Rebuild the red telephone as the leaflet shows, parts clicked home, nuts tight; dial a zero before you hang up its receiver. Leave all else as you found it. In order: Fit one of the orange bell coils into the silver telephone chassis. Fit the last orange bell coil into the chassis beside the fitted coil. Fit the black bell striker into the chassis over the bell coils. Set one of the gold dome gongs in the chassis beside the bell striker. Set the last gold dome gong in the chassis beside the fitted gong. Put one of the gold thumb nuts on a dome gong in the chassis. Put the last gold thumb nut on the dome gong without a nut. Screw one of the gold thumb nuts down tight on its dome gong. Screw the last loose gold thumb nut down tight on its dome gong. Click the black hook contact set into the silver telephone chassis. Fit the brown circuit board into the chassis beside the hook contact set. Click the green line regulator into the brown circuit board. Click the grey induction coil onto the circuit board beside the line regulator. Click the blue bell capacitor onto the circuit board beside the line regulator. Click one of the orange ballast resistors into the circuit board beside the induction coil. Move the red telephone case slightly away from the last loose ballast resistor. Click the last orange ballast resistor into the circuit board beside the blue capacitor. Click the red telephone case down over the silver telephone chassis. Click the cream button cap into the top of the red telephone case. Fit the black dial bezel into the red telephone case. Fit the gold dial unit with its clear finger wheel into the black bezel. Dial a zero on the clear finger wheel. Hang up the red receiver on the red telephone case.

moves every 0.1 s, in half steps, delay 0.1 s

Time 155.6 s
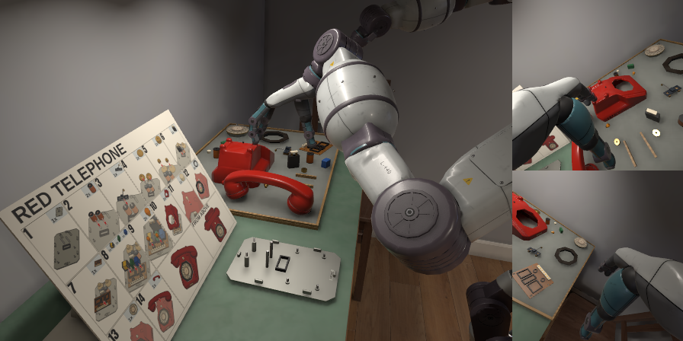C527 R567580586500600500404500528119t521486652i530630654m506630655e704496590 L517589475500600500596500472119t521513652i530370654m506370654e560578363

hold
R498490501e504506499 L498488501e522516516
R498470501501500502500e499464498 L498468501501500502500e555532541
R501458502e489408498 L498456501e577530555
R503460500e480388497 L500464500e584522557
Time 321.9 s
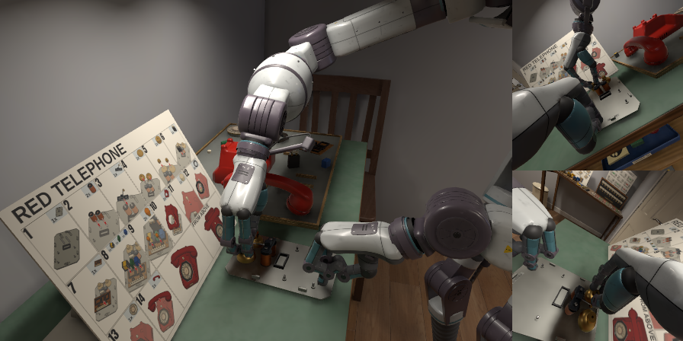C527 R493612396498600497447496415006t519541653i534566654m508567654e541545529 L532620379475596510591527469000t530446600i525438654m508446593e672581318

R502506496501580502500
R501506494503594500500t505512497i499495498m500495498e521562437 Li499495501
R501506494503604500500
R500506493504608502500e517556391 Li499494501
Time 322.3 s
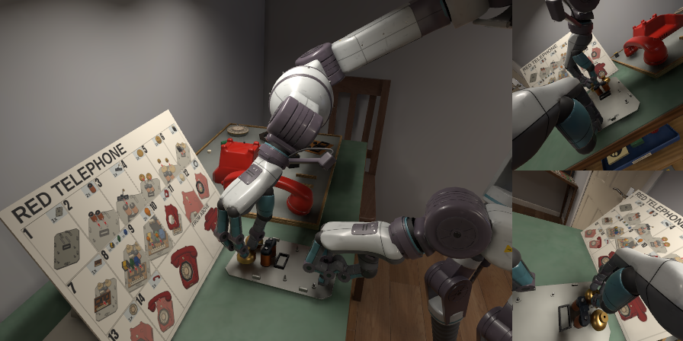C527 R493612396496600498407495463006t519541653i534567654m508567654e546558518 L532620379475596509591526469000t530446600i526439654m508446593e672580318

R501506494504602502500
R501504494506582501500t504513496
R502504496504558499500t503509498i499496499m500498500e510516423 Li499494501
R500504497504528499500t501502500i500499500m500499500
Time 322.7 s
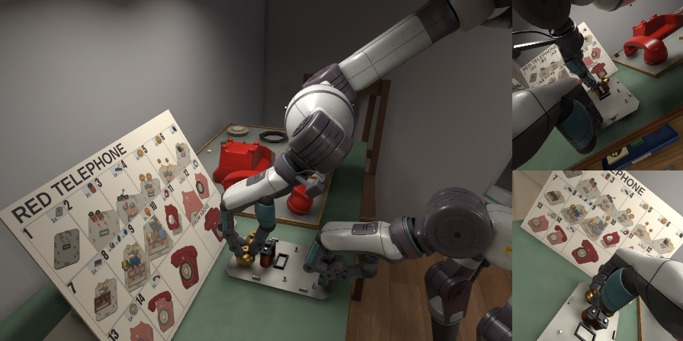C527 R494612396495600501404495528005t520541653i534567654m509567653e550566499 L532620379475596510591526469000t530446600i525438654m508446593e672581318

Rt500499500i500500499m500500499
R500502497502498499500t500499500i500501500 Li499493501
R500498497502490499500t500499500m500501500
R499492498502474499500t500499500i500501500m500501500
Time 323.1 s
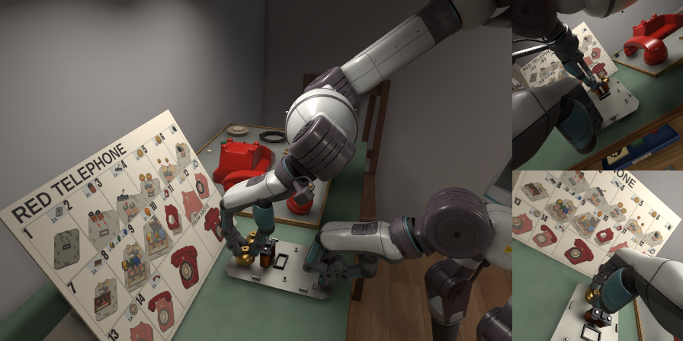C527 R494612396495600502406495534009t520540653i534569655m509568654e549565498 L532620379475596510591526469000t530446600i525438654m508446593e672581318

R499488498502454499500t500496500i500503500m500503500
R501494502500432497500t501496500i500508500m500509500e484472579 Li499493501
R500500503499416498500t501498500i500508500
R498502504498408497500t501501500e486456599
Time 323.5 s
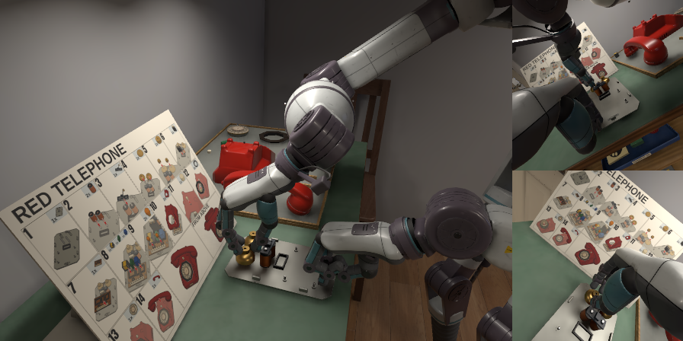C527 R494610395494600502400495495017t520536653i534574655m509574654e546560512 L532620379475596510591527469000t530446600i525438654m508446593e672581318

R498502504498406497500t501502500 Li499493501
R496500505498408497500
R498504504496414495500e481444556 Li498491502
R495502504496424495500
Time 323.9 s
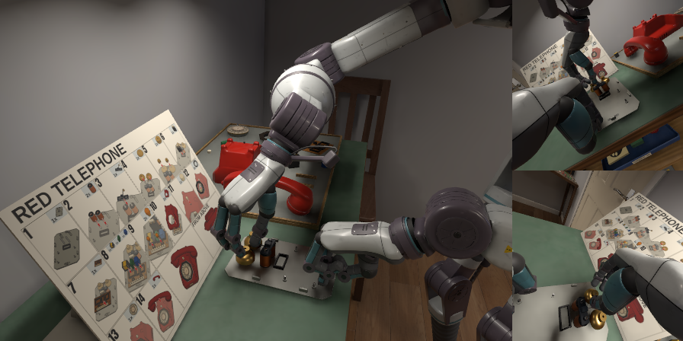C527 R494610396495600499426496433019t521538653i534577655m509578654e543549527 L532620379475596510591526469000t530446600i525438654m508446593e672581318

R494502502498432497500e476440518
R494502502498438497500
R492500503498446497500e479458495
R494504502498450497500
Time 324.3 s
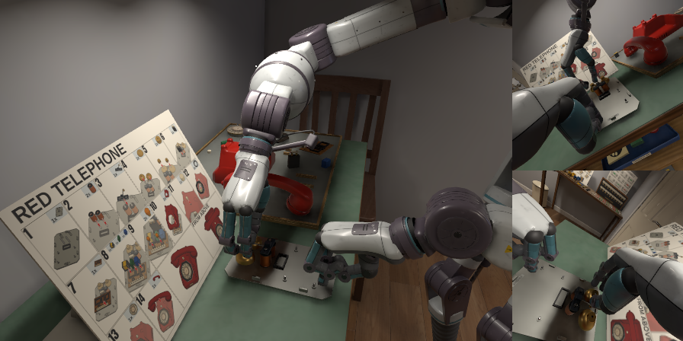C527 R494610396497600497467496406019t521539653i534577655m509578654e538538529 L532620379475596510591526469000t530446600i525438654m508446593e672580318

R494502499498452497500
R496502501500452497500
R496502501500444497500
R496502501500436497500
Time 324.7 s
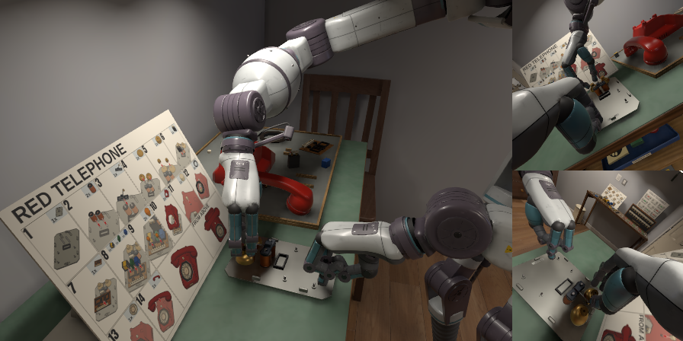C527 R494610396499600496503496400019t521538653i534577655m509578654e536538523 L532620379475596510591526469000t530446600i525437654m508446593e672581318

R497502500500436497500
R498502497500444497500 Li499493501
R499502498500462497500
R497502500502482499500
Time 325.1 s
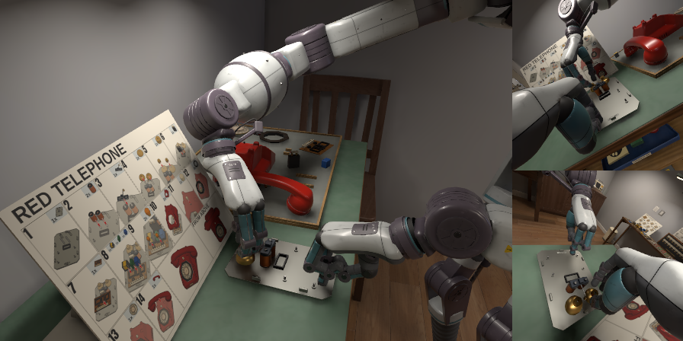C527 R493610396502600496545495411019t521538653i534577655m509578654e535540512 L532620379475596510591526469000t530446600i525438654m508446593e672581318

R498504501
hold
hold
R498510497500498500500
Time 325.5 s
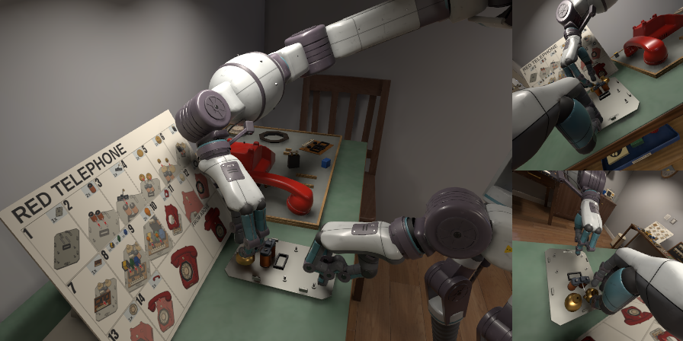C527 R494610396503600497549496413019t521538653i534577655m509578654e535540511 L532620379475596510591526469000t530446600i525438654m508446593e672581318

R499516496500496500500
R500516497
R497510500t500502500i500498500m500499501
Rt500505500i500495500m500496501
